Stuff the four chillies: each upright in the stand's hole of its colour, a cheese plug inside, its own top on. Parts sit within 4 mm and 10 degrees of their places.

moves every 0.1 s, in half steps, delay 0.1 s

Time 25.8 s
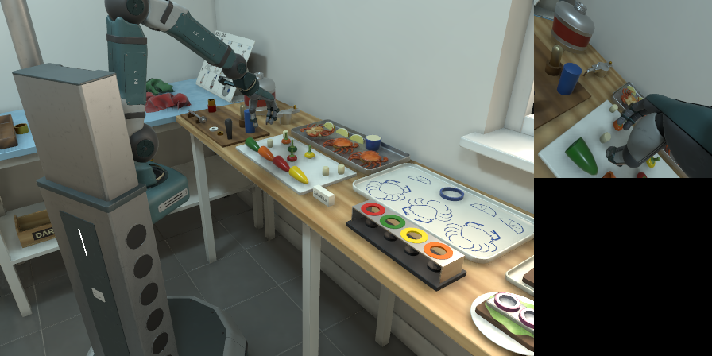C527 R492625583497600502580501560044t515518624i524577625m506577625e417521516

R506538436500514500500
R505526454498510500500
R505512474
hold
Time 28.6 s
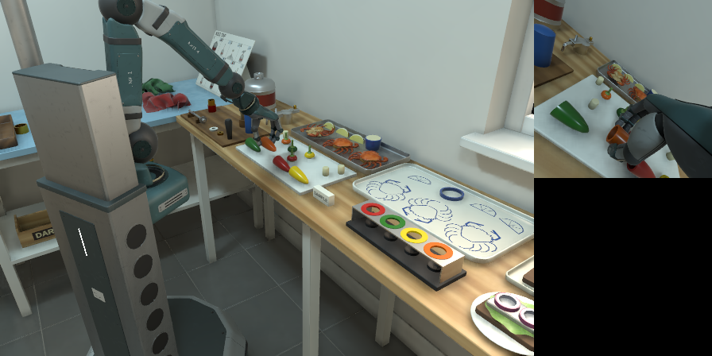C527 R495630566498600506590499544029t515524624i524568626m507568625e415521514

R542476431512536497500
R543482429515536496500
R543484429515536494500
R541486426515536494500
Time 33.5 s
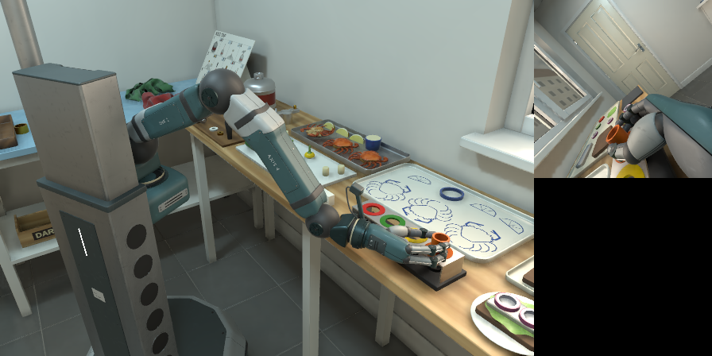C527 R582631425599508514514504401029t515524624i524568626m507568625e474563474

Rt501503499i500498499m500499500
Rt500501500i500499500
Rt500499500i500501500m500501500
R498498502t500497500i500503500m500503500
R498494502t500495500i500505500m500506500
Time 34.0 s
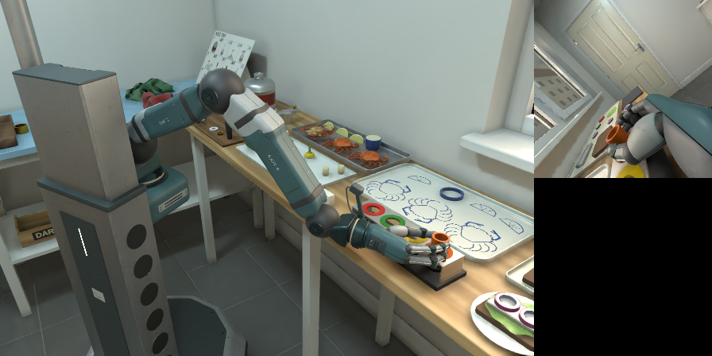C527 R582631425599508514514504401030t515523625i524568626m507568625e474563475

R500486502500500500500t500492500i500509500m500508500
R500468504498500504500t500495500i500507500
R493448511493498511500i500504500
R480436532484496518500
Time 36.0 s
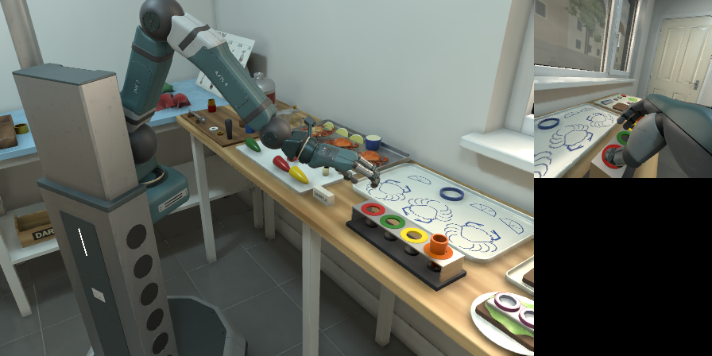C527 R551619473558579518565468431046t515516624i524577626m507577625e439527501

R471508557478476519500
R471508555478474518500
R471510555478474518500
R473510555478474518500
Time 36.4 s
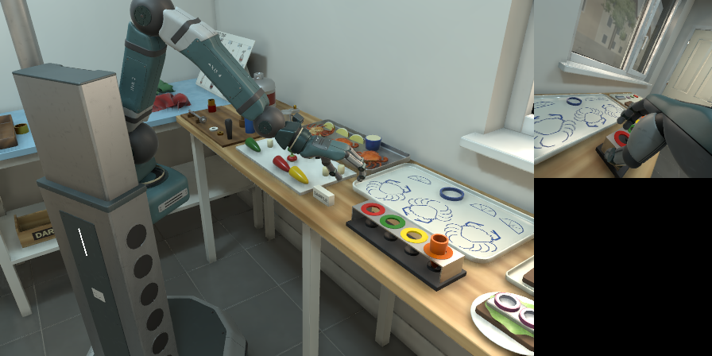C527 R545621483546588514578467447046t515516624i524577626m507577625e435525504

R473512555478472518500
R473512555478472518500
R471512555480472516500
R471512555480472514500
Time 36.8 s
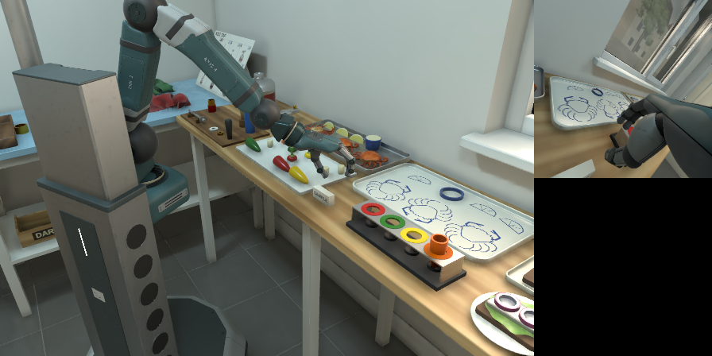C527 R539624494531595505591471471046t515516624i524577626m507577625e430523507

R471512555480470514500
R471512555480470514500
R471514557480470514500
R471514557482470512500
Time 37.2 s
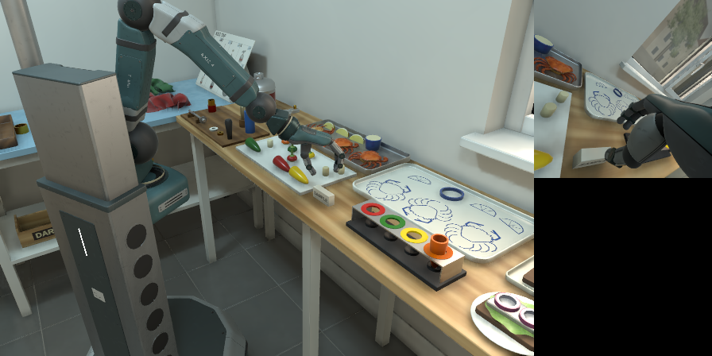C527 R532626505522598497597478495046t515516624i524577626m507577625e427523509

R471512557482468512500
R469514557483468510500
R469514557483468510500
R467514559483466508500
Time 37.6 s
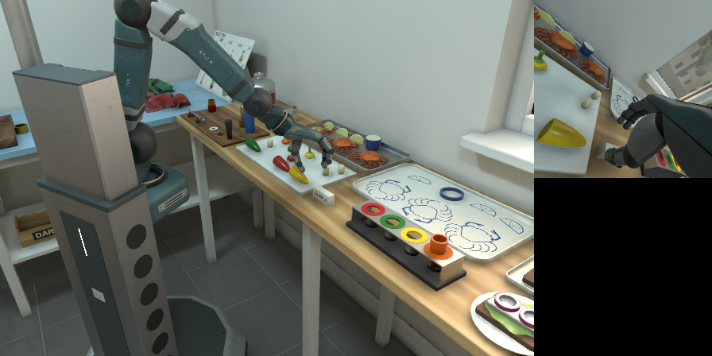C527 R526629515516598488597487519046t515516624i524577626m507577625e424522511

R467514559483466508500
R467514557485468508500
R472512553487472507500
R477508544491478505500
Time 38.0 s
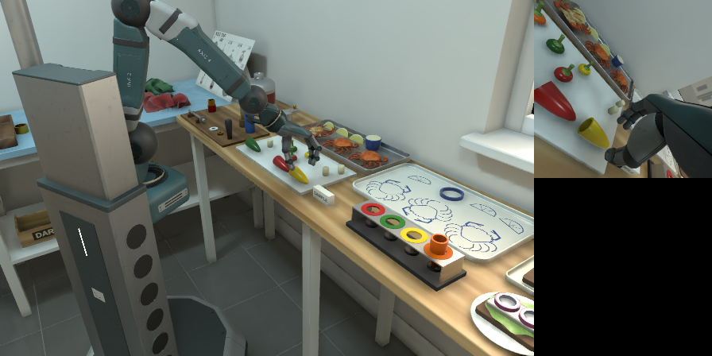C527 R519632526514597480591496542046t515516624i524577626m507577625e423522512

R482504532494484503500
R490502519496490502500
hold
hold
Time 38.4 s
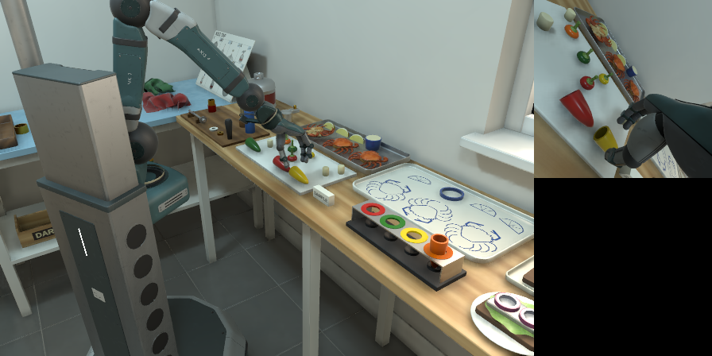C527 R516633531515596477586499551046t515516624i524577626m507577625e422522513

hold
hold
hold
R500522500t500506500i500495500m500496500
R500542500
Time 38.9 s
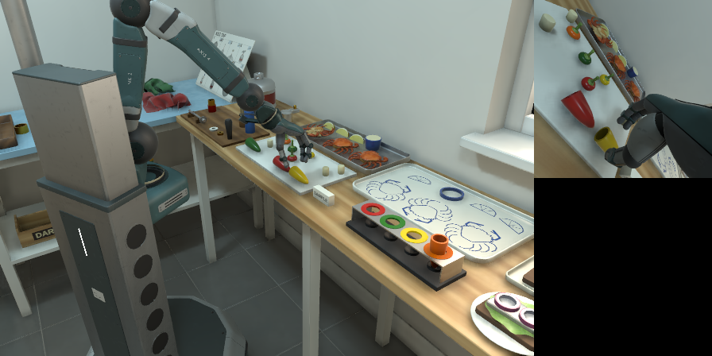C527 R516634531515596477586499552044t515517624i524576626m507576625e423522513

R500546500t500506500i500494500m500496500
R500532500t500505500i500494500m500496500
R500516500t500504500i500494500m500496500
Rt500504500i500494500m500496500
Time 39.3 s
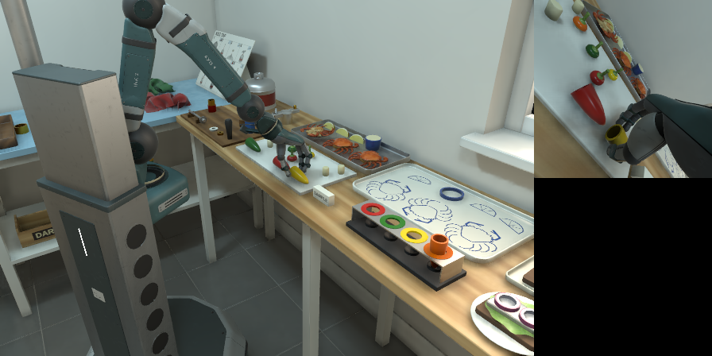C527 R516641531515596477586499552031t515524625i524569626m507571625e429523514

Rt500499500i500499500m500496501
Rm500496501
Rt500501500i499498500m499500500
Rt500507499i499495499m500500499
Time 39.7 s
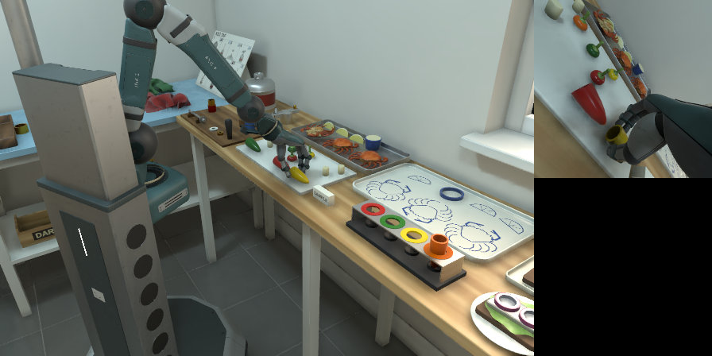C527 R516641531515596477586499552031t515522625i524568626m507568626e429523514

Rt501508499m500499499
Rm500498499
R500498500
R500492500
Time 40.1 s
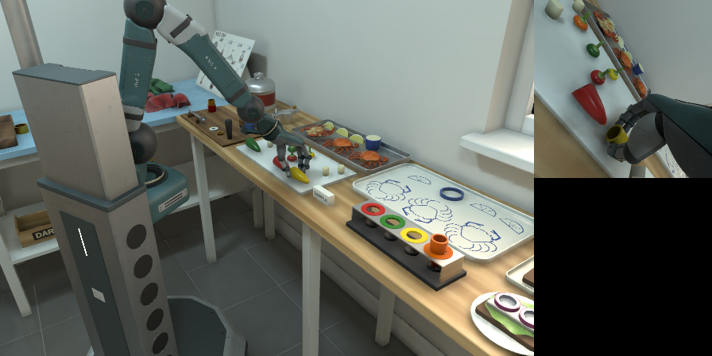C527 R516641531515596477586499552028t515524625i524567626m506568625e429523514

R502474498504506500500
R505454495508512499500
R510442481512520497500
R518442468515526496500
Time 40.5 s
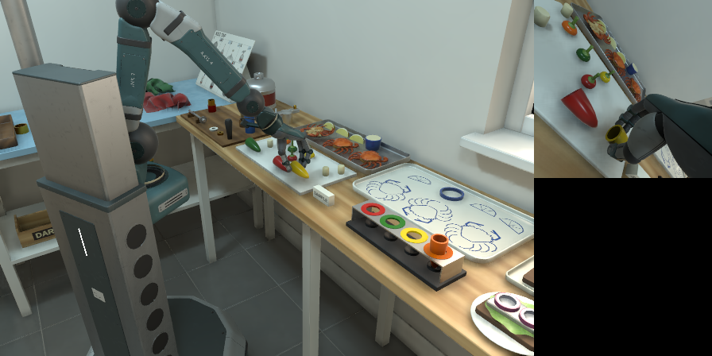C527 R517635531514597480588497547028t515524625i524567626m506568625e425522513

R525450459517532494500
R528458453519534494500
R530468449519534494500
R530474447517532494500
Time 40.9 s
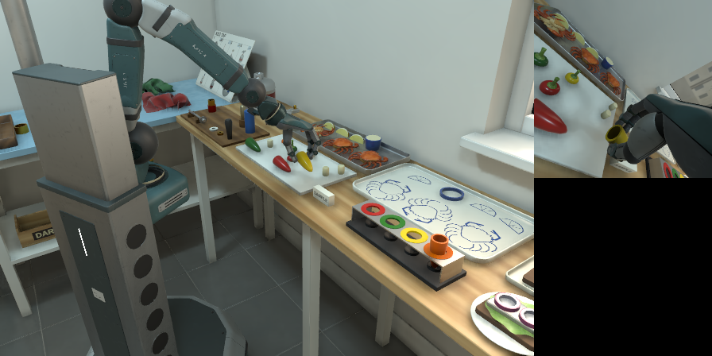C527 R522625522514599491597488522028t515524625i524567626m506568625e419521511

R531478445517532492500
R531482445519532492500
R531484445519532492500
R531486445519532492500
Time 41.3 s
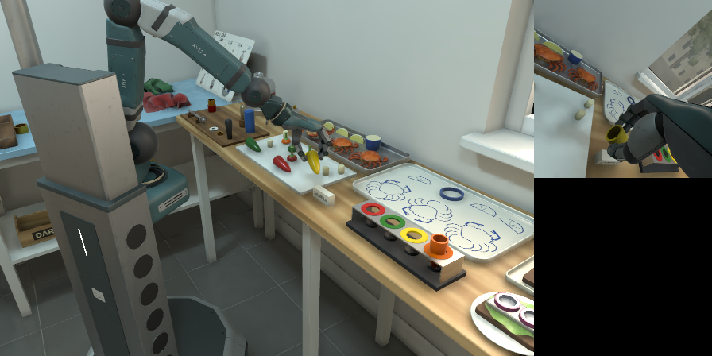C527 R528621513517598499598483500028t515524625i524567626m506568625e419521510

R529490445519532490500
R529492445520532488500
R529492445520532488500
R529492445522530488500
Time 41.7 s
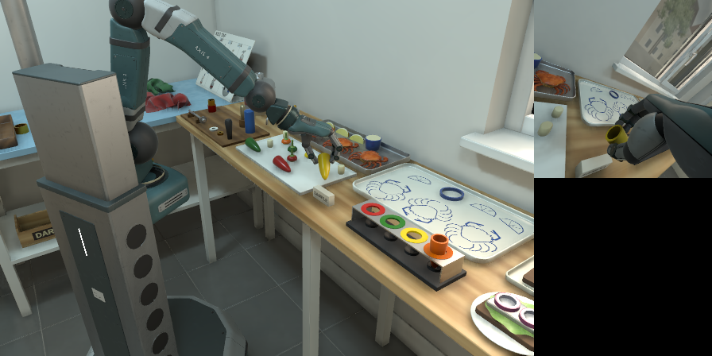C527 R534619503525596509594478475028t515524625i524567626m506568625e423522509

R529494445522530488500
R529496443522530488500
R529498443522528486500
R529498443522528486500
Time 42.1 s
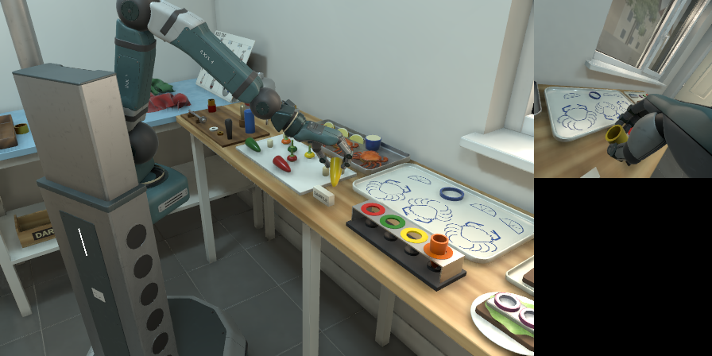C527 R542617491537591518583476450028t515524625i524567626m506568625e429523506

R529498443522528484500
R529498443522528484500
R531500443522526484500
R531500443522526484500
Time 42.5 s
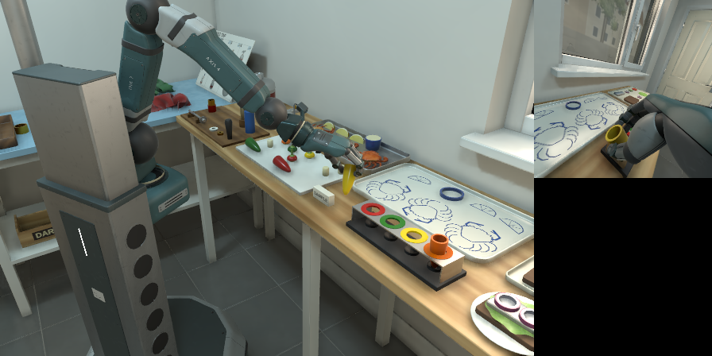C527 R548617480550583523569478431028t515524625i524567626m506568625e435525503

R531502441522526482500
R531502439522526481500
R532504437522524481500
R534504438522524481500
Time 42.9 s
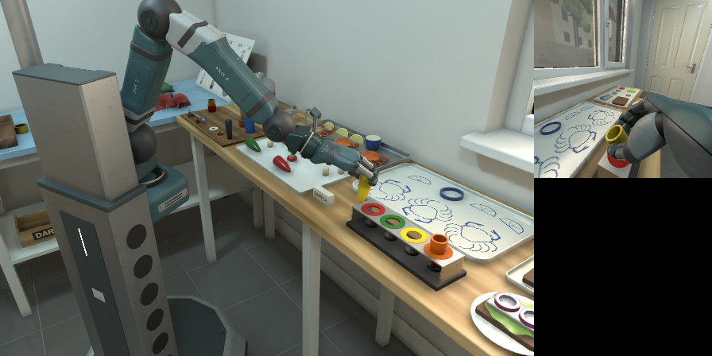C527 R555617470563573526555482418028t515524625i524567626m506568625e440527500

R534504436524524481500
R536506434524524481500
R538506430522522481500
R539506428523522479500
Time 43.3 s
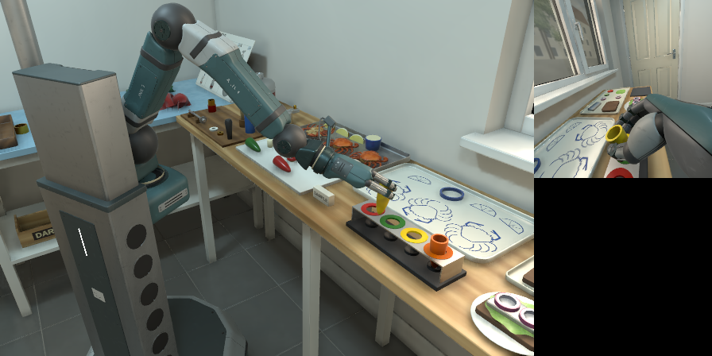C527 R564617455578557525536492407028t515524625i524567626m506568625e451533493

R538506430523520479500
R538506432520518480500
R531506443516514486500
R521504456511510489500
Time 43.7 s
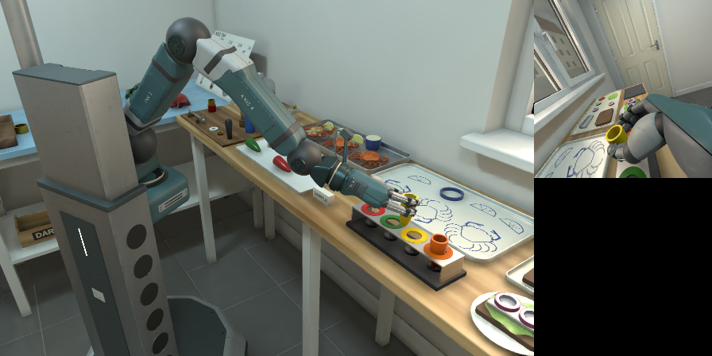C527 R572618443587544523525501403028t515524625i524567626m506568625e457539488

R509500475
hold
hold
R500500500
R500504500500500498500
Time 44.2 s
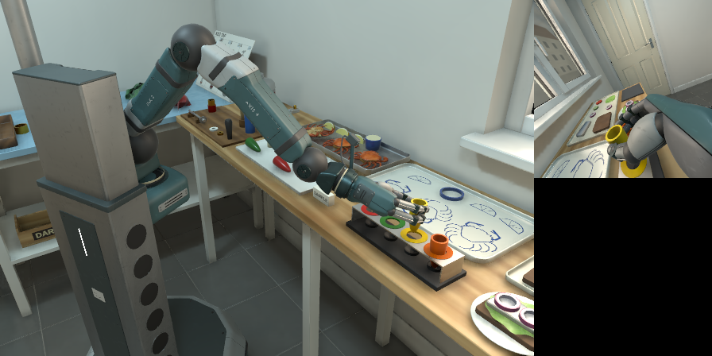C527 R574618439589540521522504402028t515524625i524567626m506568625e459542485

R498526498500502496500
R498548498501502494500
R498554498
R500546500
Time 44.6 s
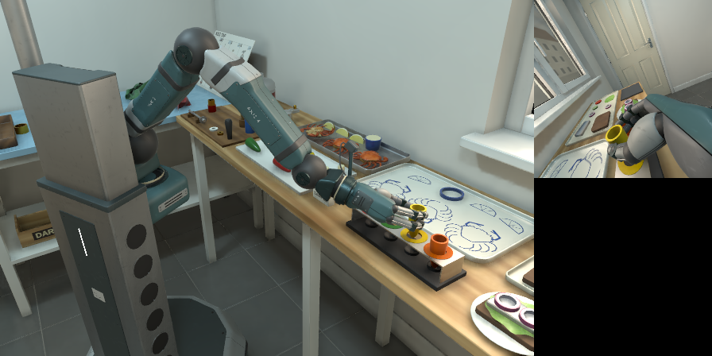C527 R574623438590538521521503402028t515524625i524567626m506568625e462544484

R500532500
R500524500
hold
hold
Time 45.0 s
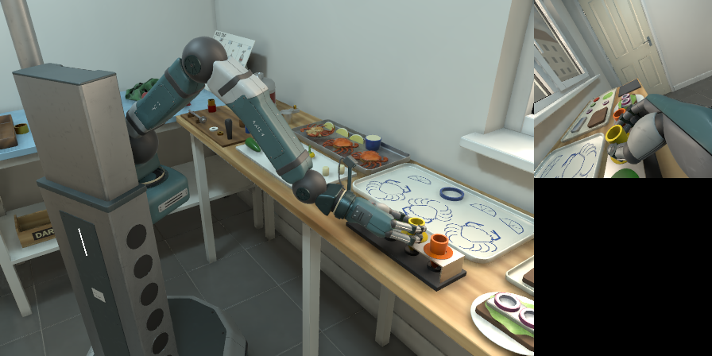C527 R574631438590537521521503402028t515524625i524567626m506568625e466549482

hold
R500500500
Rt500505499i500497499m500499500
R500498500t500502500i500499500
Rt500499500i500501500m500501500
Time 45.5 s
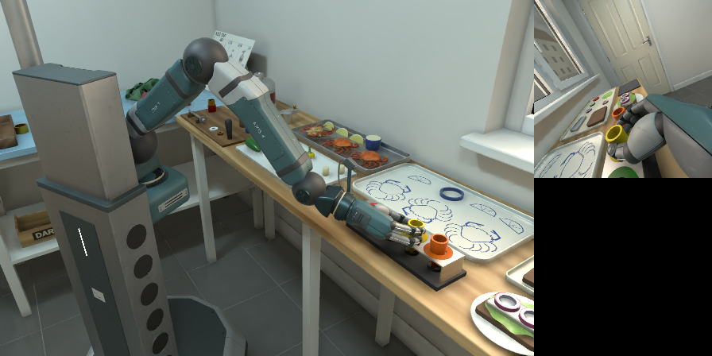C527 R574631438590537521521503402028t515524625i524567626m506568625e466549482

Rt500496500i500503500m500503500
R500498500t500495500i500505500m500505500
R500494500t501492500i500510500m500508500
R500488500t500495500i500507500
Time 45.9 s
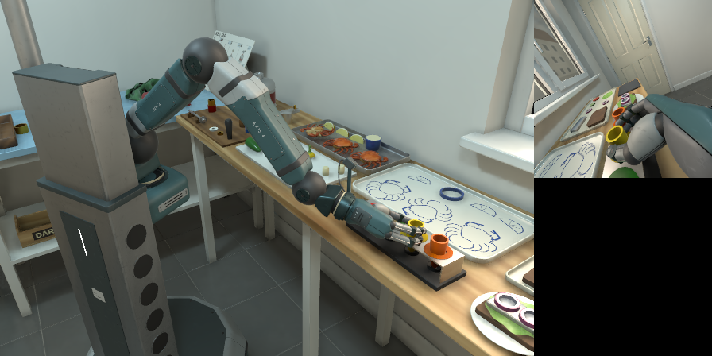C527 R574631438590537521521503402035t515521625i524570626m506571625e465548482

R498468504
R493450511500498502500
R475450539497494508500
R458466569492488513500
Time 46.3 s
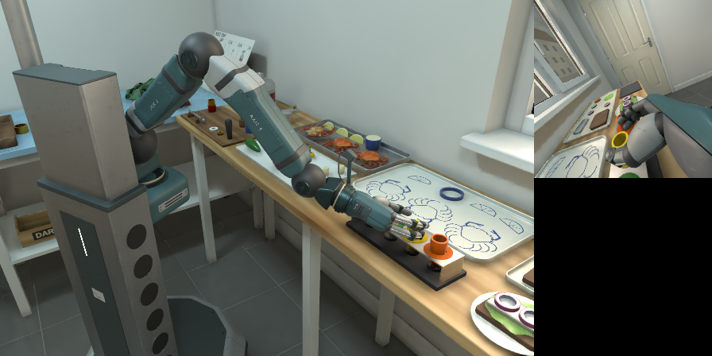C527 R573623440590538521522503402046t515516625i524577626m506577625e460542486

R447480590490484515500
R442490596490482517500
R444498598490480517500
R444500600490480519500
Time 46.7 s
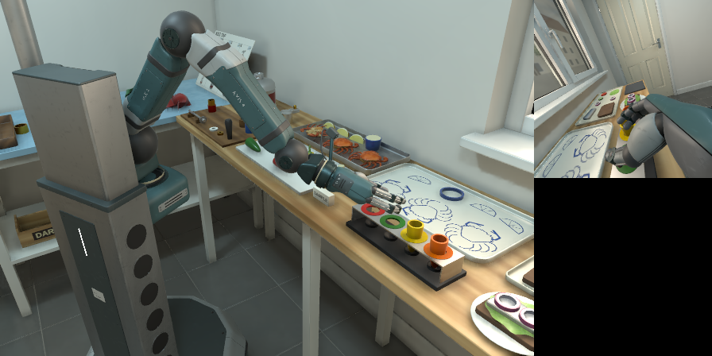C527 R563620455584548527530500405046t515516625i524577626m506577625e452535492

R444502602488478519500
R444502602488476519500
R444504602485474520500
R446506600485472520500
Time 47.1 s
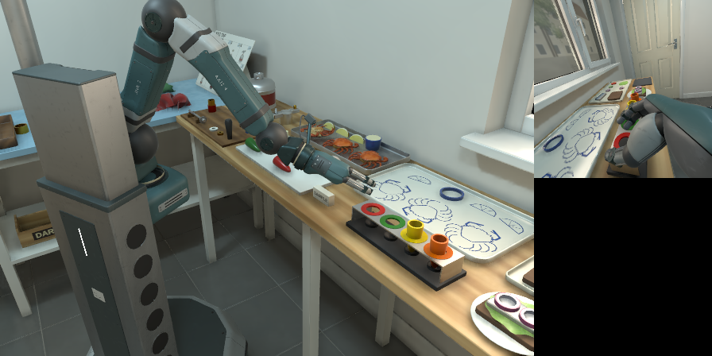C527 R550620475572560534544497410046t515516625i524577626m506577625e441528500

R446506602486470518500
R446506600486470518500
R446508600486468518500
R448508599486466518500
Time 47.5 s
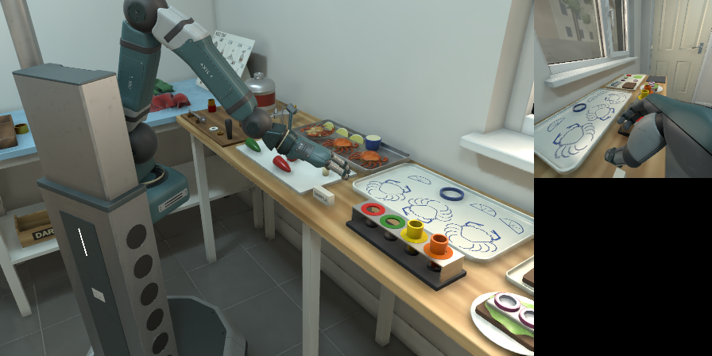C527 R537622497554574540564495423046t515516625i524577626m506577625e427523507

R450508597486466516500
R451508595484466516500
R451508591484464514500
R453506589486464514500
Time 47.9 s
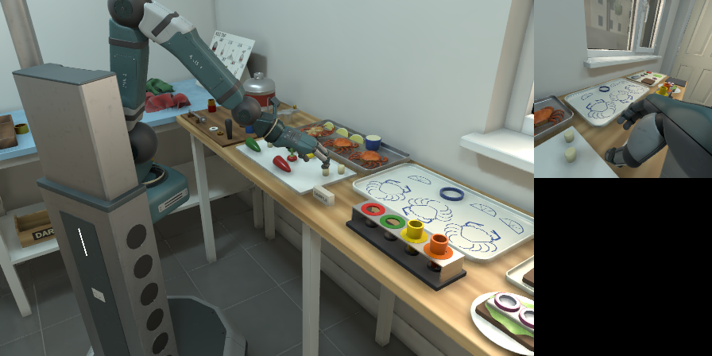C527 R526624515535584542580495441046t515516625i524577626m506577625e419521510

R455508589486464512500
R455508587486464512500
R455508587487464511500
R456508585487464511500
